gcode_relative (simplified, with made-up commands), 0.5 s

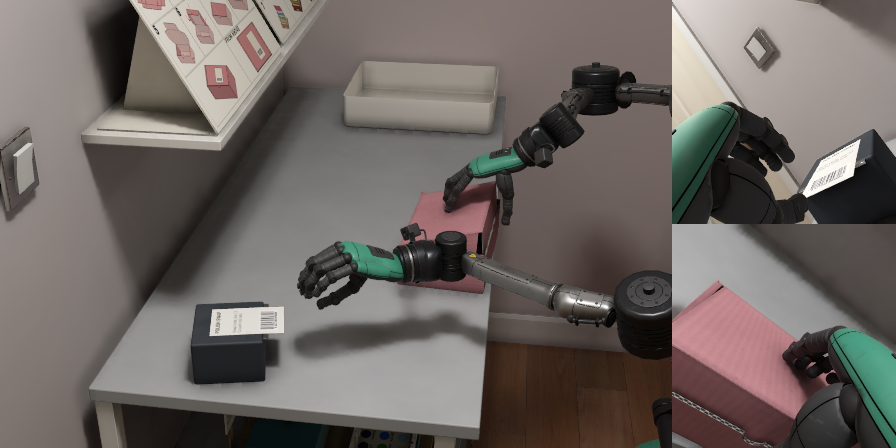R 542 -39 901, 16 0 -99, 98 -7 16, 91, tips 15 -5 124, 21 101 125, 4 101 125, -12 99 122, -27 95 107. L 777 316 918, 71 33 -62, -56 -26 -78, 30, tips 15 -25 124, 21 -69 125, 4 -69 125, -12 -70 121, -28 -72 109. Base. Camera 498 1596 1706, 17 -88 -45, -98 -18 -2

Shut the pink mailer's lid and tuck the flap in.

T1 G91 G1 X-3.7 Y0.6 Z-16.5 A0.1 B1.3 C0.0 S90.5
T1 M100 (index) 0.0 -2.9 0.0
T1 M100 (middle) -0.6 -1.1 0.4
T1 M100 (ring) -0.1 -1.0 -0.7
T1 M100 (little) -0.6 2.4 -1.0
T2 G91 G1 X0.0 Y0.0 Z0.0 A0.0 B0.0 C0.0 S29.3
